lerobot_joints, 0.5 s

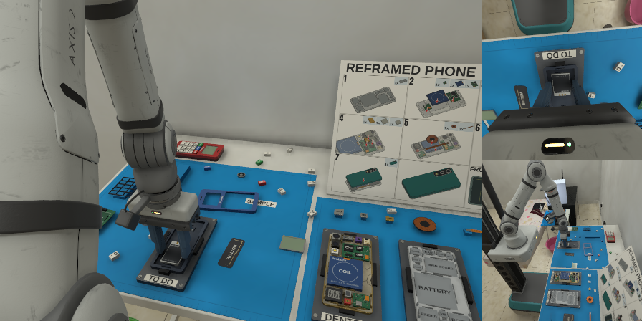R joints -18 35 134 0 10 -162, 407 116 29, 0 0 -100, -2 100 0, 40. Torso joints 537. Camera 0 -168 518, 80 27 -54, 29 -96 -6
{"j1.pos": -18.5, "j2.pos": 35.2, "j3.pos": 134.5, "j4.pos": -0.2, "j5.pos": 10.4, "j6.pos": -162.4, "grip.pos": 37, "t1.pos": 536.5}

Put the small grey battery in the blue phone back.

{"j1.pos": -18.5, "j2.pos": 35.2, "j3.pos": 134.4, "j4.pos": -0.3, "j5.pos": 10.4, "j6.pos": -162.4, "grip.pos": 13, "t1.pos": 536.5}
